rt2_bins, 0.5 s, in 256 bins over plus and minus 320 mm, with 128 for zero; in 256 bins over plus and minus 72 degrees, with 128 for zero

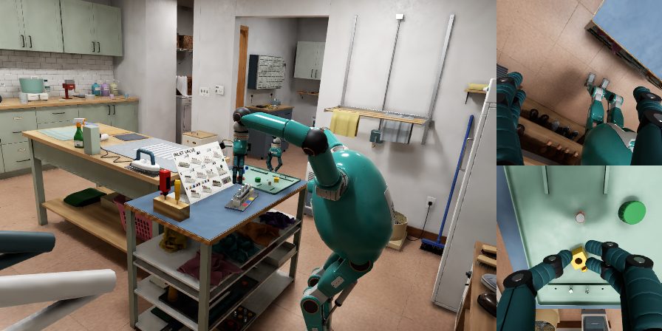R 496 -429 928, 0 1 -100, 98 -18 -1, 15, tips 0 -17 145, 12 15 147, -12 15 146. L 398 425 1156, 0 -1 -100, 35 -94 1, 126, tips 0 75 145, 12 -74 147, -12 -74 147. Base. Camera -92 1633 1597, 33 -90 -29, -93 -37 7

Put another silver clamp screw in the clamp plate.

0 123 84 124 129 128 124 225 128 128 128 128 128 128 128 128 128 128 128 128 128 128 128 0 128 128 128 128 128 128 128 128 128 128 128 128
